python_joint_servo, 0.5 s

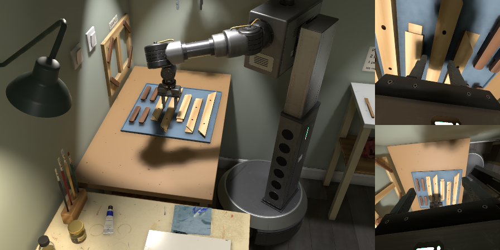R joints 132 -17 -133 60 -61 62 -140, 570 31 452, 0 0 -100, -79 -61 0, 110. L joints 83 51 -114 109 -63 -14 83, 432 358 59, 0 0 -100, 89 46 0, 50. Torso joints 814. Base. Camera -615 1512 1163, 49 -61 -62, -78 -63 1
right.servo_j([2.310, -0.299, -2.315, 1.039, -1.056, 1.079, -2.450])
right.gripper.move(0.110)
left.servo_j([1.444, 0.887, -1.998, 1.900, -1.093, -0.240, 1.455])
left.gripper.move(0.050)
torso.move(0.814)
base.move(0.000, 0.000, 0.000)

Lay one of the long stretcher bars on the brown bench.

right.servo_j([2.309, -0.300, -2.316, 1.038, -1.056, 1.080, -2.450])
left.servo_j([1.427, 0.883, -1.999, 1.881, -1.076, -0.246, 1.434])
